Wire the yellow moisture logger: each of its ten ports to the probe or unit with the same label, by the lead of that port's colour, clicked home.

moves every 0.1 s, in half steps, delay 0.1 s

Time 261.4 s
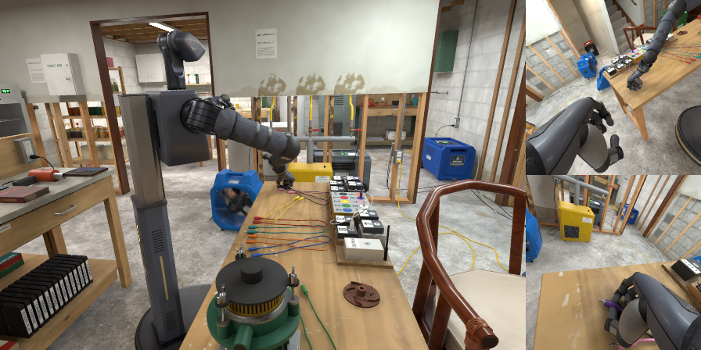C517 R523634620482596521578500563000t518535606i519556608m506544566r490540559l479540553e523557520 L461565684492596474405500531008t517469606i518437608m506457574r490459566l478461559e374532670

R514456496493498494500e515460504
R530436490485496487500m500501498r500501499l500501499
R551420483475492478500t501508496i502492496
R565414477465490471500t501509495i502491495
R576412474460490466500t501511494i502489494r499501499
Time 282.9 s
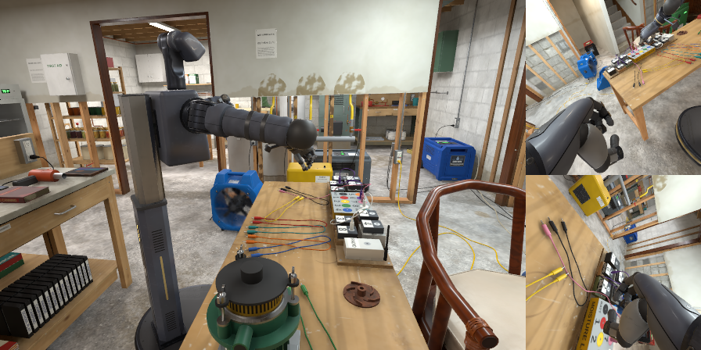C517 R544592560536591482549498587007t517531606i518563608m507543574r490540566l479540559e530537470 L461565684492596474405500531008t517469606i518437608m506457574r490459566l478461559e374532670

R431562586527516545500e506550560
R437578590529514544500e497562560
R444584592530514542500
R451586592531514538500
R463578579527512531500
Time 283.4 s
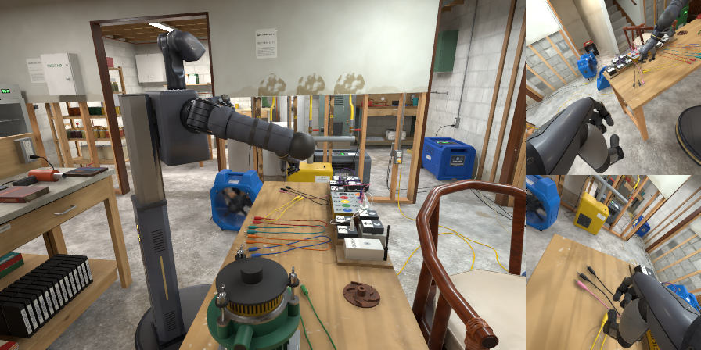C517 R526609583497600501559501580007t517531606i518563608m507543574r490540566l479539560e530550483 L461565684492596474405500531008t517469606i518437608m506457574r490459566l478461559e374532670

R476566560521508523500
R488544534513506512500
R497522512
R501506502502500501500
hold
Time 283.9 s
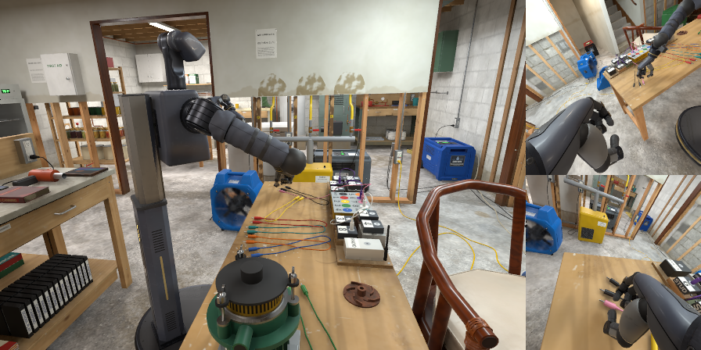C517 R518624597479596517565501576007t517531606i518563608m507543574r490540566l479539560e524564491 L461565684492596474405500531008t517469606i518437608m506457574r490459566l478461559e374532670

hold
hold
R502508501503500497500t500497500i500502500
R506514502508500494500
R511518505514500487500i500502500e488518490
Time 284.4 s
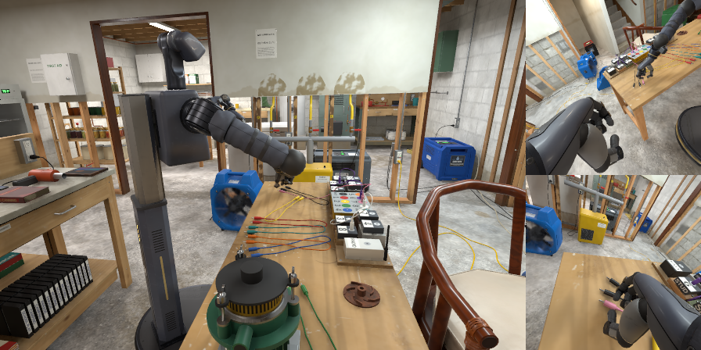C517 R519625598480596519565498576009t517530606i518564608m507543574r490540566l479539560e524564491 L461565684492596474405500531008t517469606i518437608m506457574r490459566l478461559e374532670

R516522509517500484500
R512526508514500487500
R507526504509500492500
R502522501506500495500
R497518497502500499500
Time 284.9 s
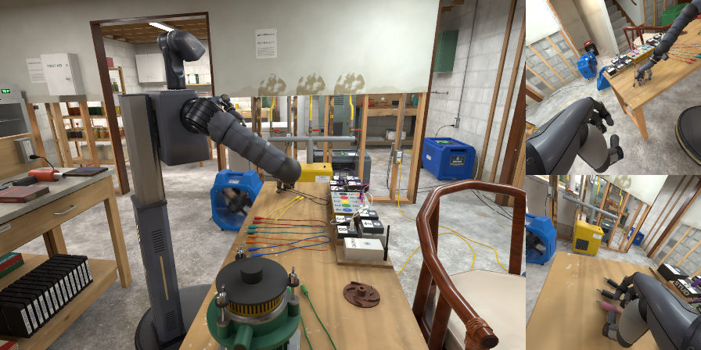C517 R522631600490595530564483575011t517528606i518565608m507544574r490540566l479539560e520570489 L461565684492596474405500531008t517469606i518437608m506457574r490459566l478461559e374532670

R492512491498500501500
R489506487495500503500
R487504482491500508500
R485504481485500515500
R489506488483500514500
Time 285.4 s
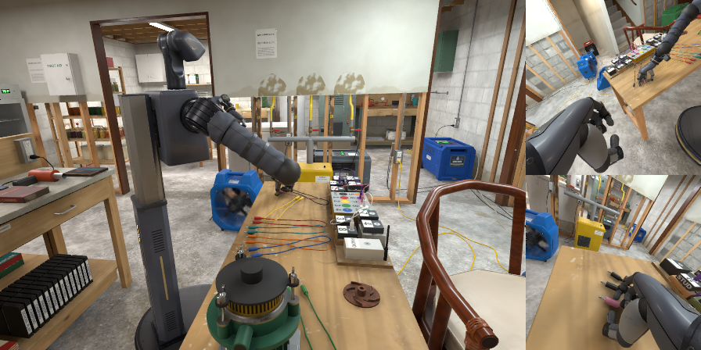C517 R519634596486596526564489576011t518529606i518566608m507544574r490540566l479539560e519571487 L461565684492596474405500531008t517469606i518437608m506457574r490459566l478461559e374532670

R497506497487500511500
hold
hold
Rt500499501
hold
Rt500503501i500496500
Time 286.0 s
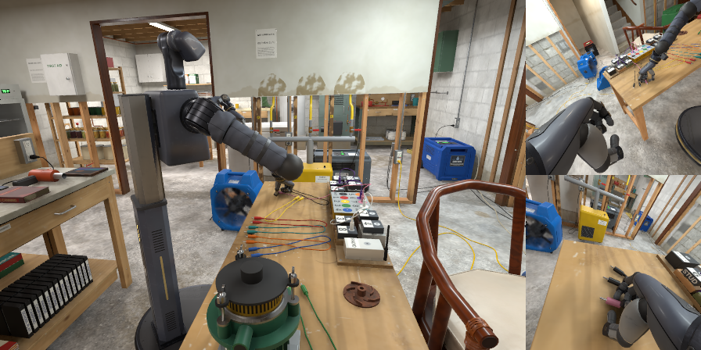C517 R518634595480596518565499576011t517529606i518565608m507544574r490540566l479539560e522568490 L461565684492596474405500531008t517469606i518437608m506457574r490459566l478461559e374532670

Rt500504501i500495500
Ri500495500
Rt500503500i501495500
Rt500502500i501495500
Rt500502500i501495500
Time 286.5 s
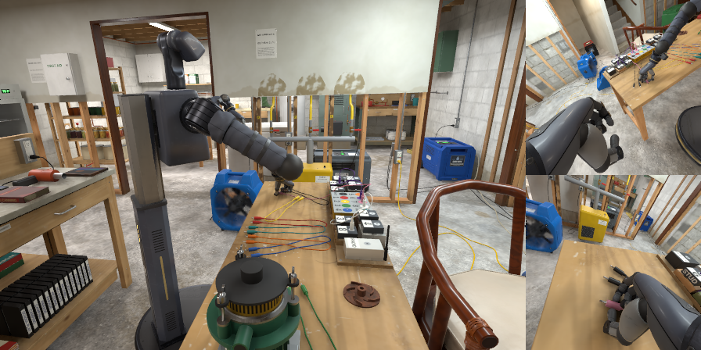C517 R518634595480596518565499576005t518532606i518560608m507544574r490540566l479539560e522568490 L461565684492596474405500531008t517469606i518437608m506457574r490459566l478461559e374532670

Rt500499500i500499500
Rt500504498i500495497m500500499r500500499l500501499
Rt501510494i502490493m500500497r500500497l501500497
Rt502514492i503487491
Rt501511494i502490494m500500497r500500497l501501497
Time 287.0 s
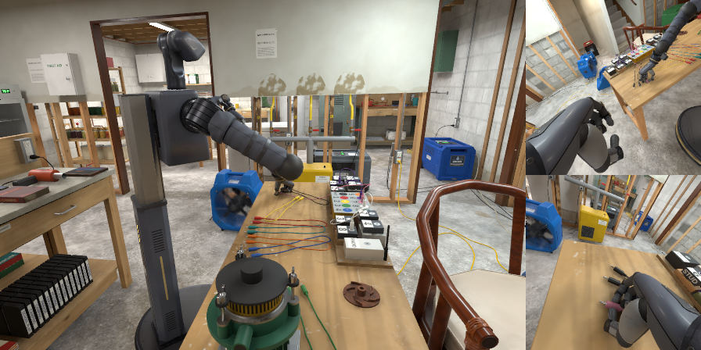C517 R518635595480596518565499576001t518534605i519556607m507544573r490540565l479539559e522568490 L461565684492596474405500531008t517469606i518437608m506457574r490459566l478461559e374532670

Rt500508497i501492497m500500497r500500497l501501497
R500500500t500505499i501494499m500500497
Rt500505498i501494498m500500497r500500497l500500498
Rt500506497i501493497m500500497l500500498
Rt500509496i502491495m500500497r500501497l500500498
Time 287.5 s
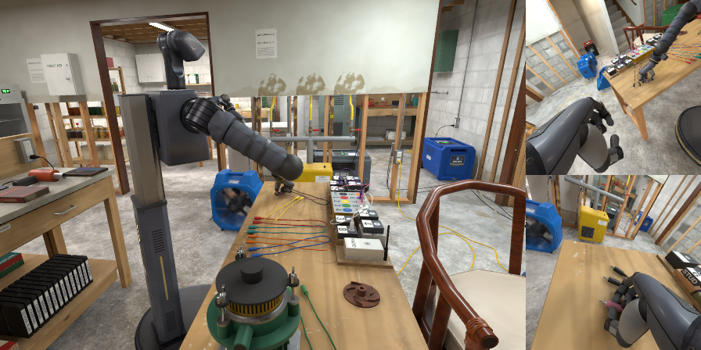C517 R518634595480596518565499576000t518534606i519556608m507544568r490540560l479540554e522568490 L461565684492596474405500531008t517469606i518437608m506457574r490459566l478461559e374532670

R500496500t500511495i502489494m500500497l500501498
R501486498t501512494i503488493m500500497r500501498
R504464487497500497500t501511494i502489494m500501498l500501499e513476489
R506442471492500491500t501506497i501494497m500501498r499501498l500501499e521462479
R510424443488500484500e522450461
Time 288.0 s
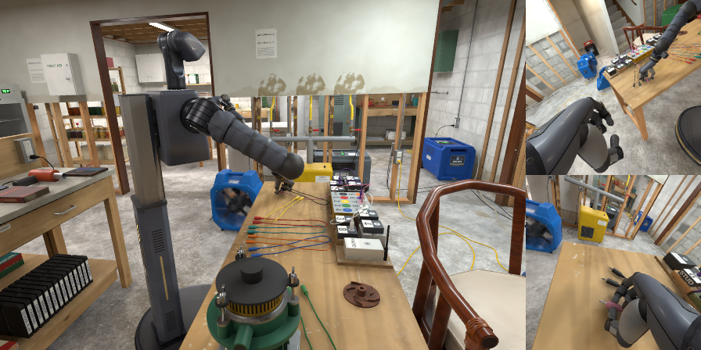C517 R519629593482597517565499576000t518535606i519556607m507544563r490541557l479541552e524563487 L461565684492596474405500531008t517469606i518437608m506457574r490459566l478461559e374532670

R518414418481500478500r499501499
R526412401476500474500t501508495i502492495r500502500
R533412393475500472500t501510495i502490494
R537412392473500471500t501511494i502489493
R539412393473500471500t501513493i502488493e497428437
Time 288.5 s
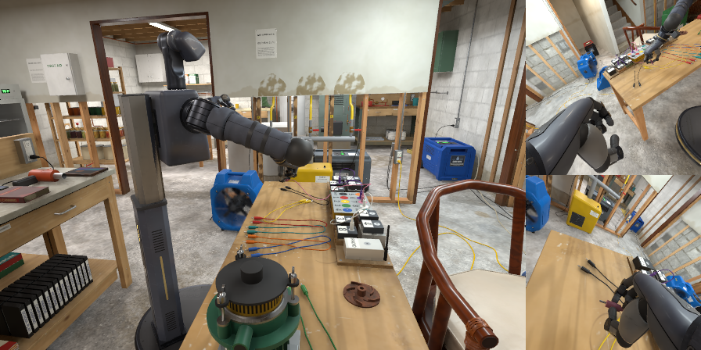C517 R526608571502600500565498576001t518535606i519556608m507545562r490543556l478542551e528550473 L461565684492596474405500531008t517469606i518437608m506457574r490459566l478461559e374532670

R545412394473500469500t501514492i502487492
R551412396472502469500i500487492
R556414400471502471500t502514492
R559416403473500471500
R563426404473500469500
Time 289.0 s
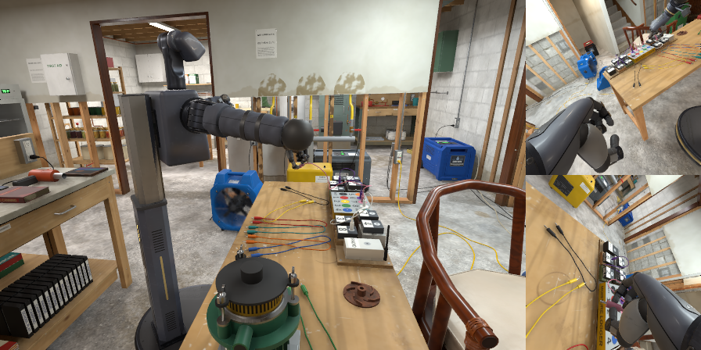C517 R542581538533591474565498576000t518535606i519556607m507545562r490543556l478542551e521531450 L461565684492596474405500531008t517469606i518437608m506457574r490459566l478461559e374532670

R568442407473502469500t502512493i502489493
R573464413473502469500t502511494i502490494r500500499
R577488414473500469500t501509495i501491495
R582506418473500469500t501510495i499490495
R585520422475500470500t501512494i501489494
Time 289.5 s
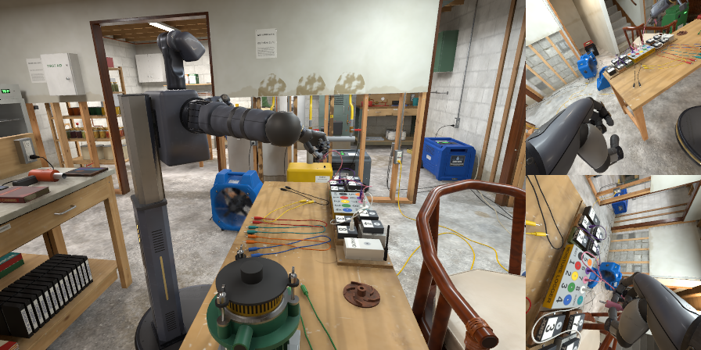C517 R560570515554571455565498576000t518535606i520556607m507545562r490543556l478542551e512527438 L461565684492596474405500531008t517469606i518437608m506457574r490459566l478461559e374532670

R586544427475500470500t502514493i503488493
R589566430476500468500t502514492i503487492
R592582435475500470500t502516491i502485491e513520514
R589590443477500472500e526522526
R572584458484498477500
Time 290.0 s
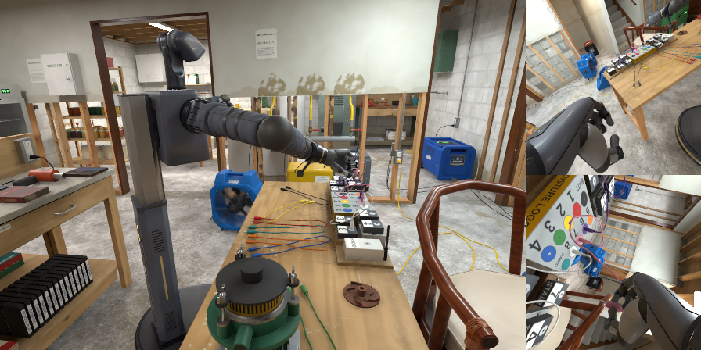C517 R586582494570541441565498576000t518535606i519556608m507545562r490543556l478542551e509530435 L461565684492596474405500531008t517469606i518437608m506457574r490459566l478461559e374532670

R550570473488498484500
R525546486494500492500
R509522498
R500508500t502514493i501487493
Rt501509496i500491496
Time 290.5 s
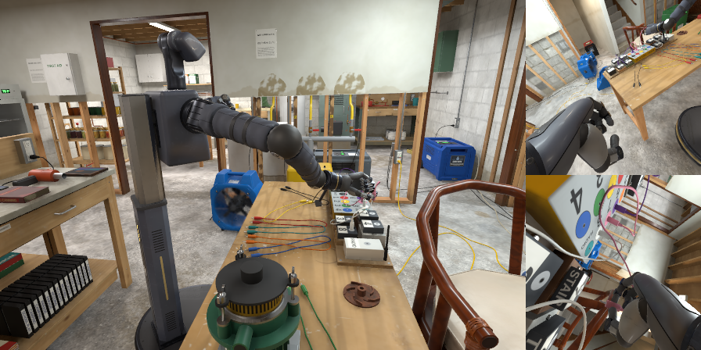C517 R598597487574525438565497576000t518535606i520555608m507545562r490543556l478542551e514537442 L461565684492596474405500531008t517469606i518437608m506457574r490459566l478461559e374532670

R499502502t501507497i500493497
Rt501508496
hold
hold
R500506500
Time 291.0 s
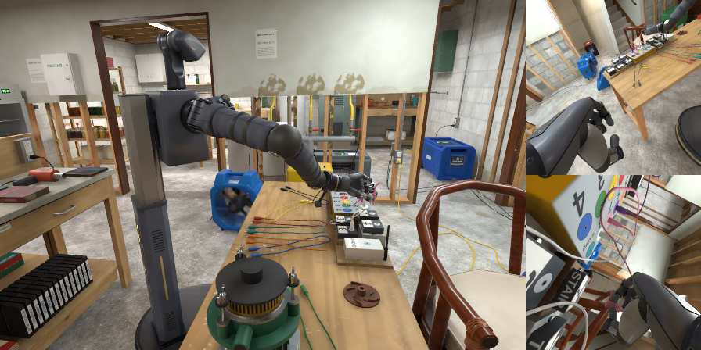C517 R598597487574525438565497576001t518534606i519556609m507545562r490543556l478542551e514537442 L461565684492596474405500531008t517469606i518437608m506457574r490459566l478461559e374532670

R500514500
R500528500501498498500
R501536502
R501532502
R499520502
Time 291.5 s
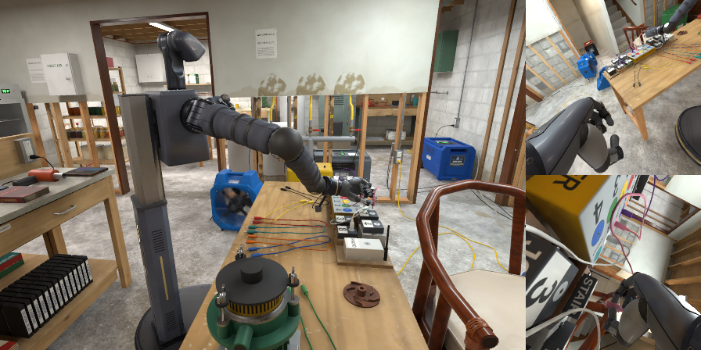C517 R598603487575525439564497577001t518534606i519556609m507545562r490543556l478542551e515539444 L461565684492596474405500531008t517469606i518437608m506457574r490459566l478461559e374532670

R498514499
R500510500i501492495
R500508500
R500510500
hold
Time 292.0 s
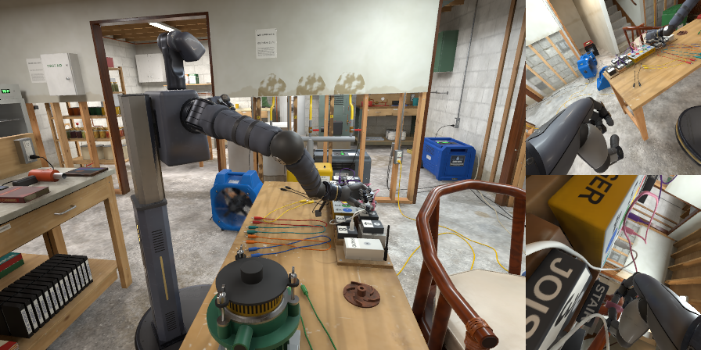C517 R598607488575525439564496577001t518534606i519556608m507545562r490543556l478542551e516541446 L461565684492596474405500531008t517469606i518437608m506457574r490459566l478461559e374532670

Rt501510496i502490495
Rt501511495i502489494
Rt502513494i503487493
Rt502515492i503485491
R499508496t503516491i504484490
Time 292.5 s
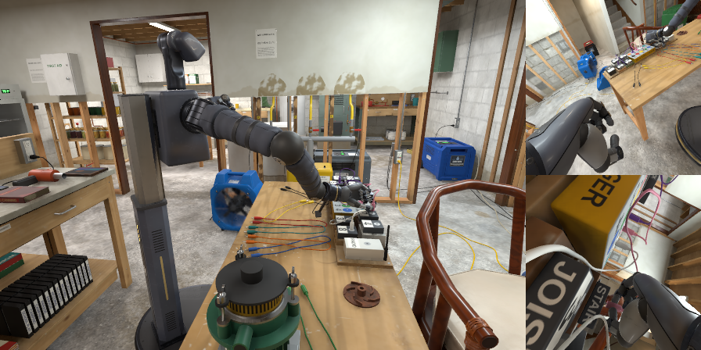C517 R598607488575525439564496577000t517535606i519556608m507545562r490543556l478542551e516542446 L461565684492596474405500531008t517469606i518437608m506457574r490459566l478461559e374532670

R499514496
R499516496
R499518496
hold
R499512498
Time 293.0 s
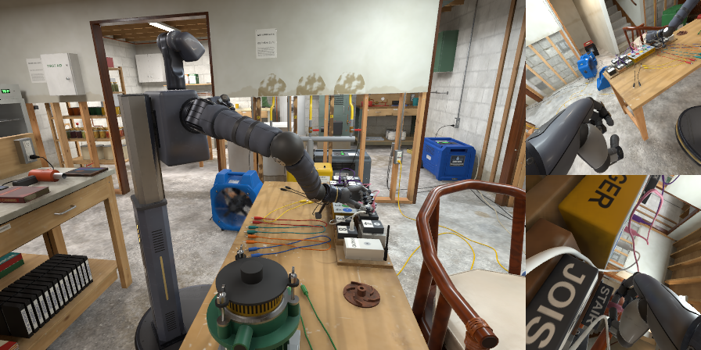C517 R598609487575524439564496577000t517535606i519555608m507545562r490543556l478542551e517543446 L460565684492596474405500531008t517469606i518437608m506457574r490459566l478461559e374532670

hold
hold
R499516496
R497520495
hold
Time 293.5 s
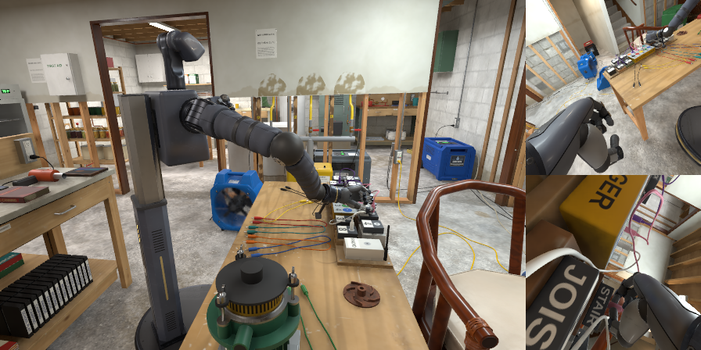C517 R598609487575524439564496577000t516535606i519555608m507545562r490543556l478542551e517543447 L460565684492596474405500531008t517469606i518437608m506457574r490459566l478461559e374532670

hold
R500516494
hold
R499514496i503485490
R499508498t503511494i502490493m500500503r500499502l500499501
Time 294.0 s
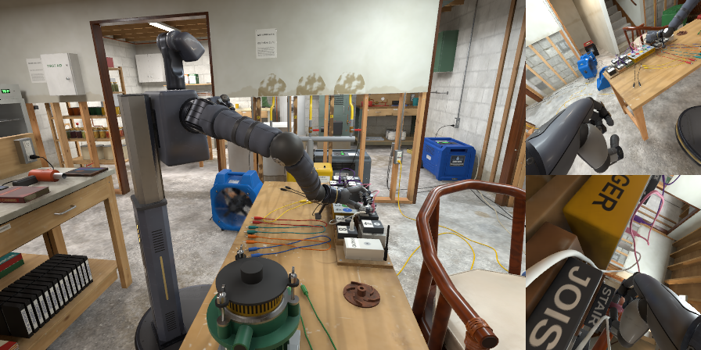C517 R598609487575525439564495577000t516535606i519556608m507545562r490543556l478542551e517543447 L460565684492596474405500531008t517469606i518437608m506457574r490459566l478461559e374532670

R500502500t502503498i500499497m500499506r500497504l501498506
R500502500t501497501i499506500m500497509r500497510l501498505
R500500500t501496501i499507500m499499505l500499504
R500490500498500501500t501496501i499506500
R500478500497500503500t501497500m500500502l500500502
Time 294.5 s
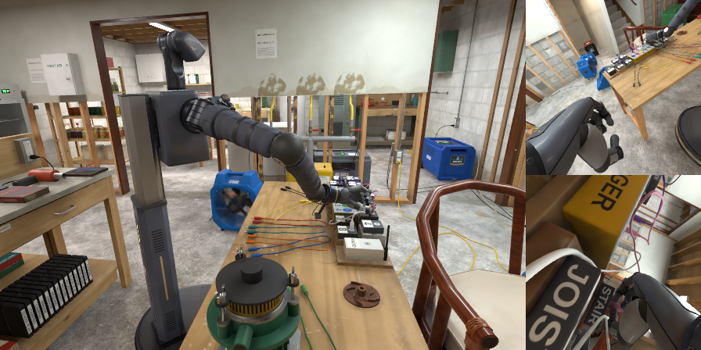C517 R598609487575525439564496577004t517533606i518561608m507542570r490540564l479539556e516543446 L461565684492596474405500531008t517469606i518437608m506457574r490459566l478461559e374532670

R498472499497500503500t501499500i500501500m500500502
R497474497497500503500i500499500m500500502
R499484498t500501500m500501502l500500502
hold
Rm500501502
